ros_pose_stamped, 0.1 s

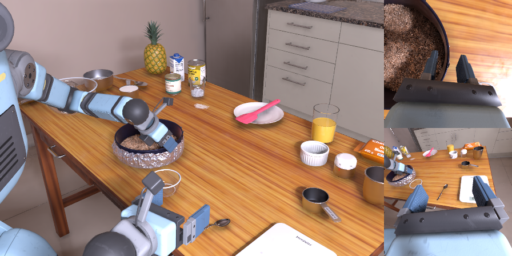R 524 -62 1008, 49 86 -12, 87 -50 2, 94. L 417 459 839, 43 39 -82, 68 -73 0, 40. Camera 607 -621 1461, -9 88 -46, 100 9 -2
right_pose: {position: {x: 0.5241, y: -0.0624, z: 1.0075}, orientation: {x: -0.644, y: -0.379, z: -0.578, w: 0.329}}
right_gripper: {position: 0.0940}
left_pose: {position: {x: 0.4168, y: 0.4586, z: 0.8386}, orientation: {x: -0.887, y: -0.348, z: -0.282, w: 0.108}}
left_gripper: {position: 0.0403}

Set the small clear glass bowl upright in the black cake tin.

left_pose: {position: {x: 0.4139, y: 0.4504, z: 0.8663}, orientation: {x: -0.898, y: -0.323, z: -0.285, w: 0.091}}
